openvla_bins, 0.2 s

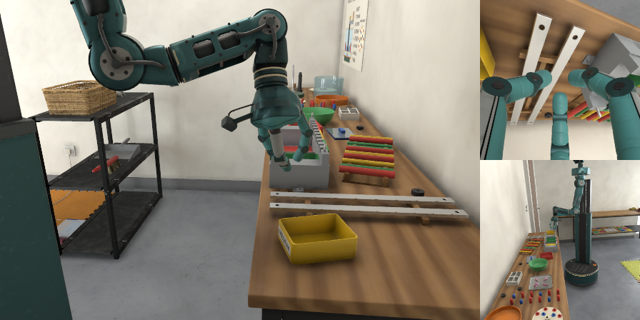R 95 -3 724, 27 80 54, 22 -60 77, 22, tips 0 -20 152, 17 10 153, -17 10 153. Base. Camera 355, -1 -94 -33

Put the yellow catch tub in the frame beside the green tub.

129 138 104 105 91 114 39 128 128 128 128 128 128 128 128 128 128 128 128
